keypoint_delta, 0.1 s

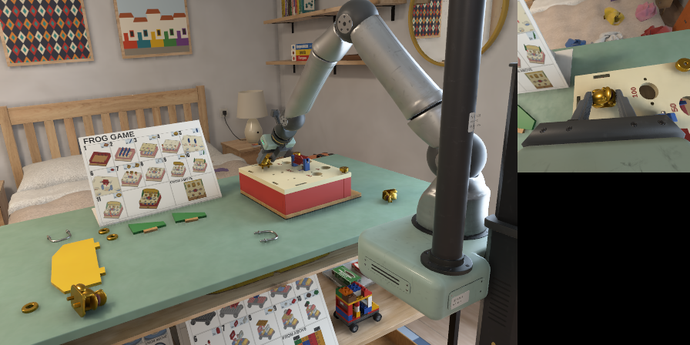R 3 367 1345, -39 71 58, 87 8 49, 43. Base. Camera 502, -2 29 96, 100 7 0

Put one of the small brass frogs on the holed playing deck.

R501506499508501505490499495 B500500500
